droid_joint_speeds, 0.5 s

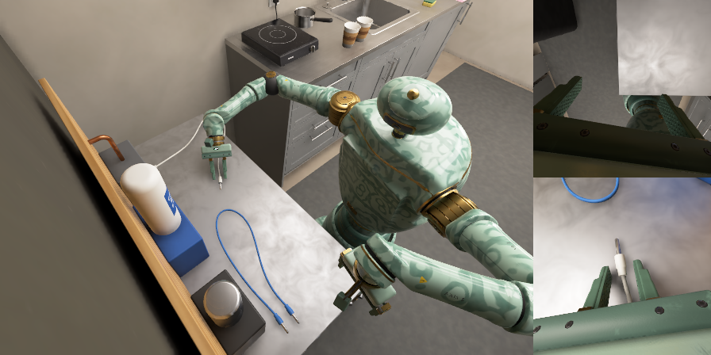R joints 94 68 -89 85 -69 68 -89, 577 -322 16, 23 67 -70, 95 -31 1, 33. L joints 159 51 -127 112 164 -111 86, 429 267 196, -12 0 -99, 0 -100 0, 110. Torso joints 210. Base. Camera 715 324 869, -28 -53 -80, -89 45 2

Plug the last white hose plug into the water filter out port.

[0.00, -0.01, 0.00, -0.01, -0.01, 0.01, 0.01, 0.95, 0.00, 0.00, 0.00, -0.01, 0.00, 0.00, 0.00, 0.00, 0.000, 0.000, 0.000, 0.000]
